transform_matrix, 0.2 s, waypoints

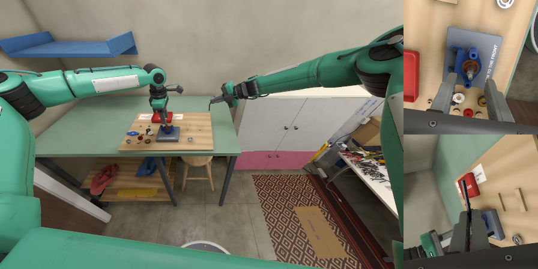R 761 20 178, 21 84 -50, -11 -48 -87, 4. L 643 249 131, 0 0 -100, -99 -12 0, 39. Camera 138 10 536, 71 8 -70, 11 -99 0
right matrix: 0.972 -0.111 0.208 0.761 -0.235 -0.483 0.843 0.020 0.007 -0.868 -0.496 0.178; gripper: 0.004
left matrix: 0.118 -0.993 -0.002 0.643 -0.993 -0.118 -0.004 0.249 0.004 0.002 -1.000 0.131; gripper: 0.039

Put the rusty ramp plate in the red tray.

right matrix: 0.972 -0.111 0.208 0.761 -0.235 -0.483 0.843 0.020 0.006 -0.868 -0.496 0.178; gripper: 0.000
left matrix: 0.118 -0.993 -0.001 0.644 -0.993 -0.118 -0.004 0.248 0.004 0.002 -1.000 0.114
